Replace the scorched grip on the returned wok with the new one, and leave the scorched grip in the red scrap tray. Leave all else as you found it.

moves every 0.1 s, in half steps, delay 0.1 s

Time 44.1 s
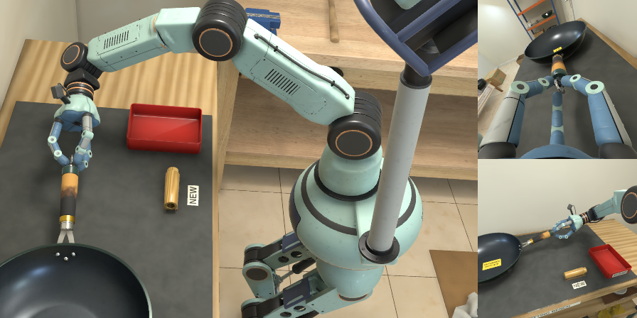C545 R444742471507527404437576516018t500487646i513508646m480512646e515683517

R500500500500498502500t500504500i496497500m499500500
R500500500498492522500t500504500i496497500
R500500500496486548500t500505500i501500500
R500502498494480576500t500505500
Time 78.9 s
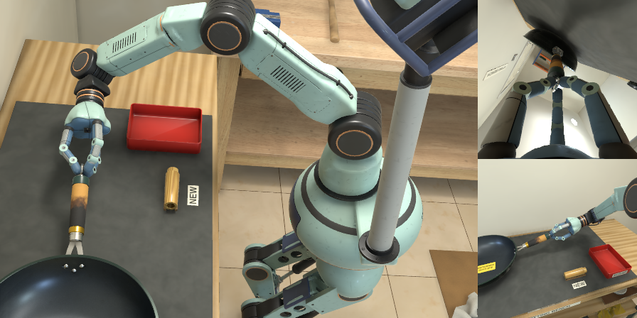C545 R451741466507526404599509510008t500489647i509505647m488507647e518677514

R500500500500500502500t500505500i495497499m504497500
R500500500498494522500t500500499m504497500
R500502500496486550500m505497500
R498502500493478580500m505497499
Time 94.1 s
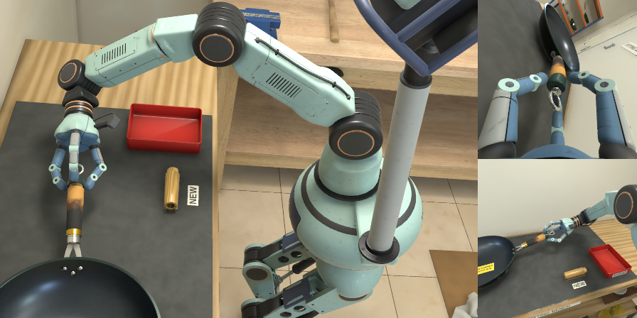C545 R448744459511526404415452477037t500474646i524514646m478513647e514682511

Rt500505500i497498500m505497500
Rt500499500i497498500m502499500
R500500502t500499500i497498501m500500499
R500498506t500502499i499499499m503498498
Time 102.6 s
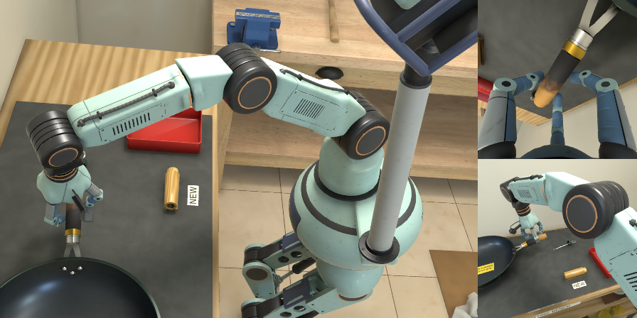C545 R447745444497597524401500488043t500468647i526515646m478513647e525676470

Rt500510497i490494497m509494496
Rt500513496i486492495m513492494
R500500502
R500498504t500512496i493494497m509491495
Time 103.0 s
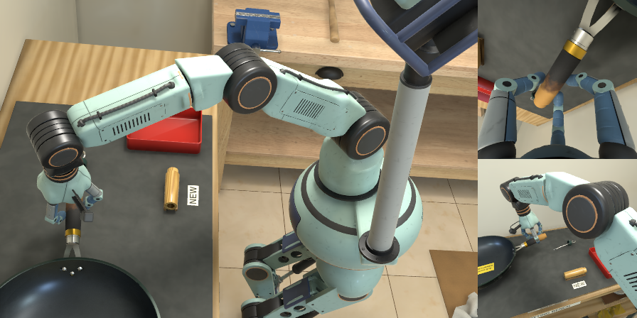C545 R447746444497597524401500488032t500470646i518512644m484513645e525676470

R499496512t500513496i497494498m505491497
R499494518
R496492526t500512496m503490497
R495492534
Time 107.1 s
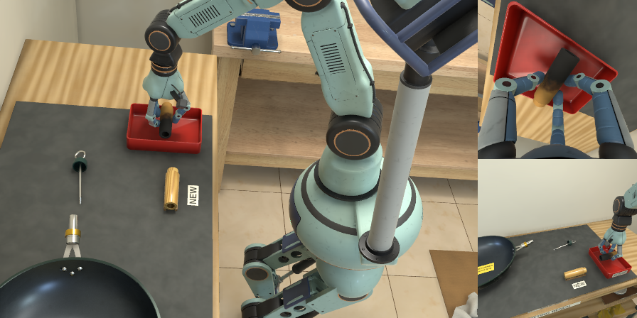C545 R486760530500600500400500496030t500469647i517510644m485511645e553645511

R502530498
R502520500
R500510500t500511496i501497499m501493498
Rt500504499i501498500m500497500
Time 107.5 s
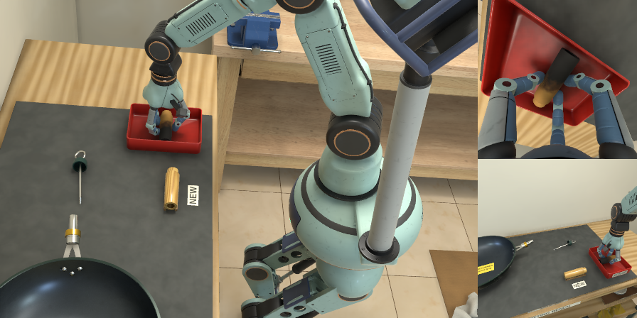C545 R486766529500600500400500495030t500469647i517510644m485511645e550646512

R500498500t500499500i501500500m499500500
Rt500497500i503501500m497501500
R500498500t500495500i505502500m495502500
Rt500491500i514507502m484508501
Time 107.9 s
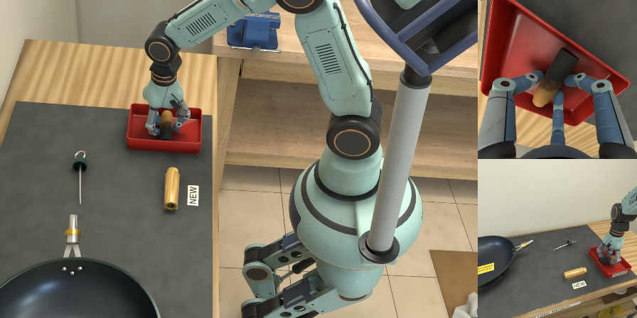C545 R486766529500600500400500495035t500466647i519511644m483512645e550647512

Rm485507501
Rt500499500m489505501
R500492500t500503500
R500482500
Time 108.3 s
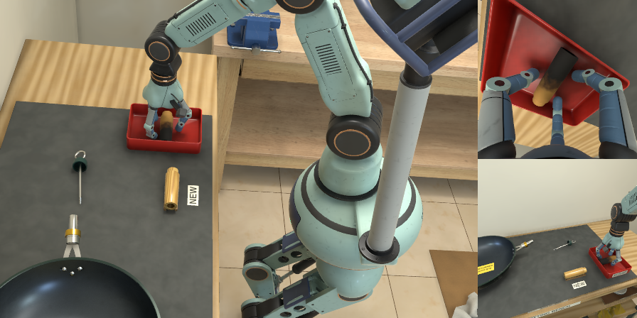C545 R486766529500600500400500495058t500460647i531517646m469518646e550646512

R500466494
R503452486t500499499i503502500m497501500
R505446468t500498499m497502500
R508450447
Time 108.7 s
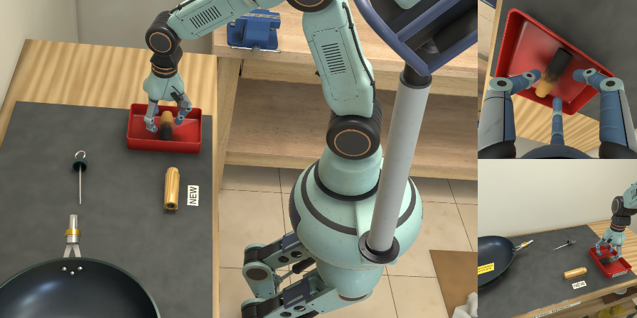C545 R486757527500600500400500495059t500462647i532519646m468519646e554644510

R512462423502502500500t500499500
R516478405
R517490395
R517500393500500500500
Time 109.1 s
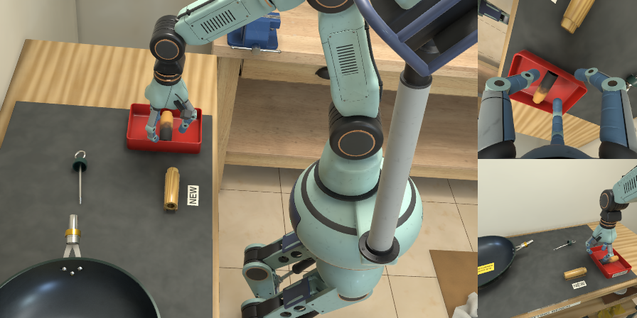C545 R489750509500600502400500496063t500460646i534520646m466520646e562640505

R516508401
R516514409500502498500
R512516427
R509516443500500500500
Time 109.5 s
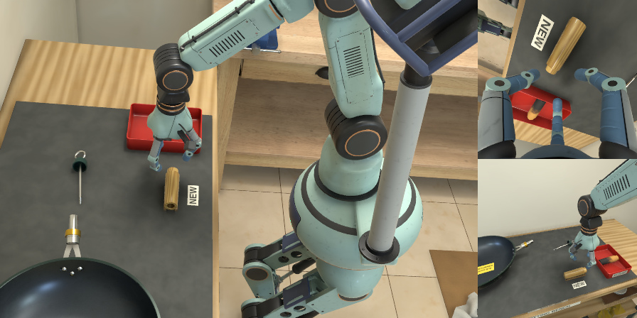C545 R492752488500600503400500497063t500460646i534520646m466520646e563640501

R505514462
R502510476500502500500
R501506488
hold
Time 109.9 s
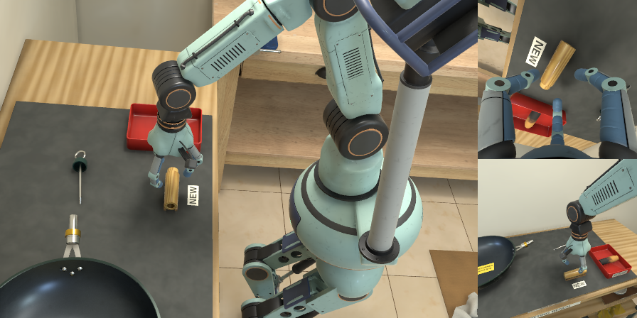C545 R493755481500600503400500498063t500460646i534520646m466520646e561641499

hold
R500504500
R498510498500498500500
R498518496
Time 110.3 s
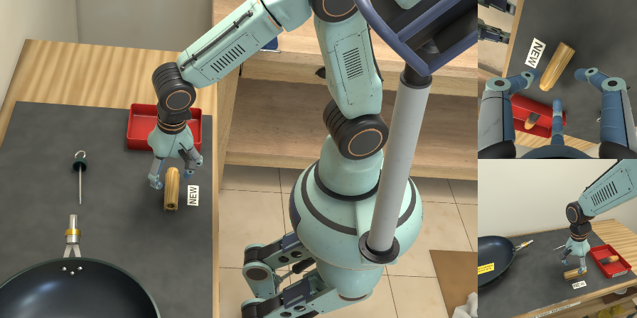C545 R493755481500600503400500498063t500460646i534520646m466520646e561641498

R498524496498498500500
R498530496
R500532498t500504500i496498500m504497500
R500530500
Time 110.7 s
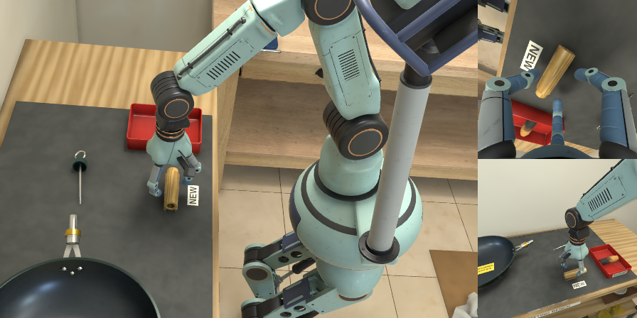C545 R493761480500600502400500497063t500460646i534520646m466520646e558642497

R500526500t500504500
R500518500t500504500i496498500m504498500
R500510500t500501500i499499500m501499500
R500504500t500504499i494497499m506497499
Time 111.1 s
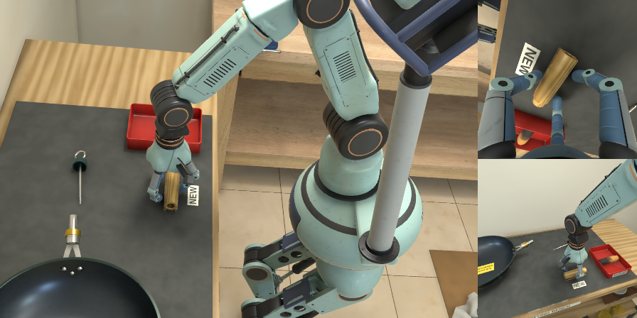C545 R493766480500600502400500497052t500466646i530517646m471517646e554644497

Rt500501500i498499500m502499500
Rt500506499i493496498m507496498
Rt500509498i490494497m511494497
Rt500507498i492495497m508495497
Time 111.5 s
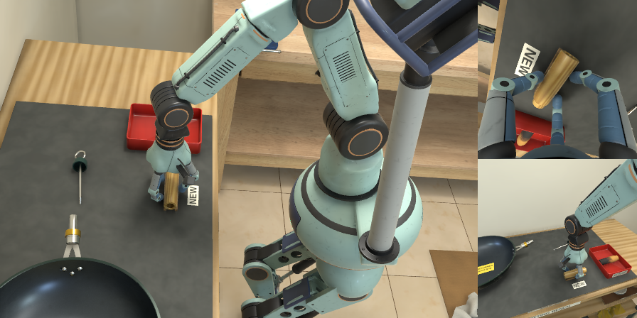C545 R493766480500600502400500497043t500469646i525515645m475514645e554644497

Rt500507498i493496498m508495497
Rt500508497i496496498m504495497
R500492500t500511497i494494498m506494498
R498482500t500512497m505494498
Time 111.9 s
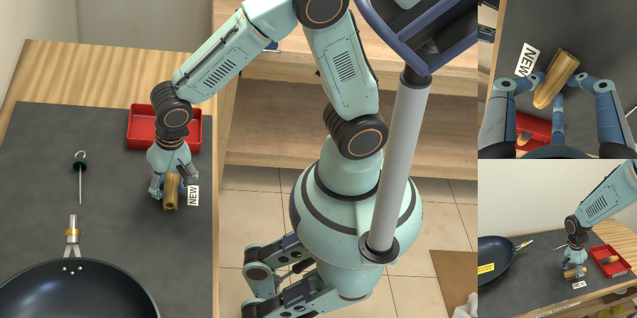C545 R493766480500600502400500497034t500470645i519513644m481513644e554644497

R492466497502498500500i495494498m505493498
R480450494504498500500
R459440487508496501500i496493498
R438436479510496503500
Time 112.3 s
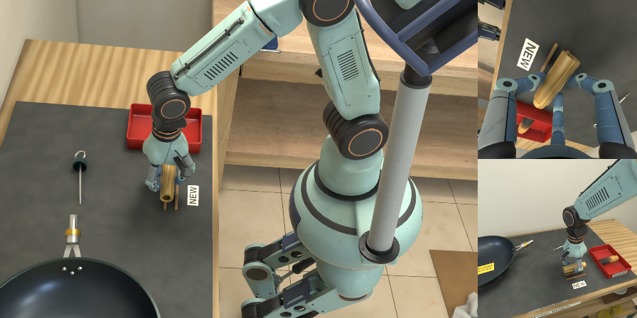C545 R490757479500600504400500495033t500471646i518513644m481513644e557643497

R416444471512494501500i497493498m504492498
R400454466514494501500
R389464461516494501500
R387472461516494503500i498492498m503491497
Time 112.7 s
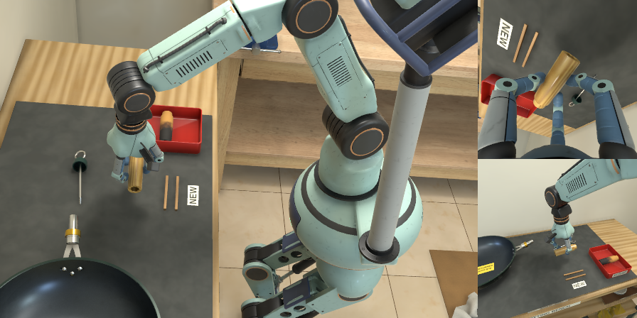C545 R471746473499599514400500491033t500471646i519512644m482513645e549647492

R391478459514494503500
R405484460512494503500
R427490460510494503500
R451496460508496503500
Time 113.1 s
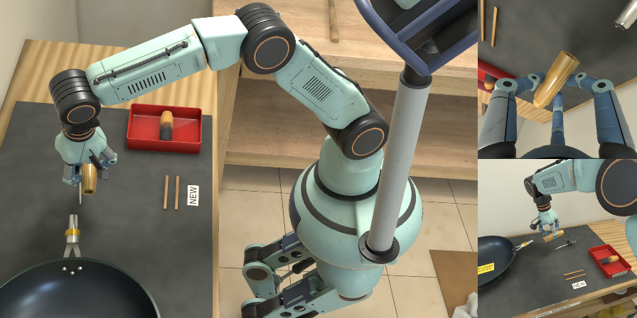C545 R449741464497597524401500487033t500470646i519512644m482512644e532662483

R475502462i498493498m502491498
R495506467
R502506478500500500500
R501504486
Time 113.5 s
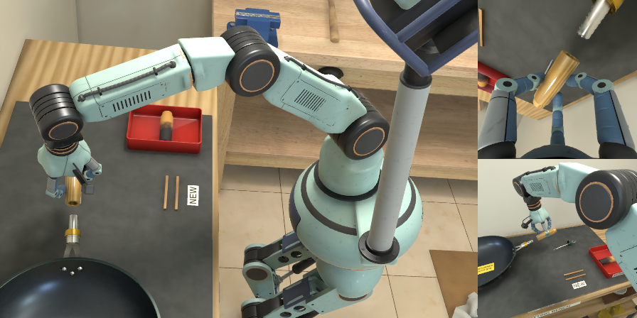C545 R445741457496596526401500486033t500470647i519512644m481512645e526671477

R501502492
Ri499493499m501491498
hold
hold
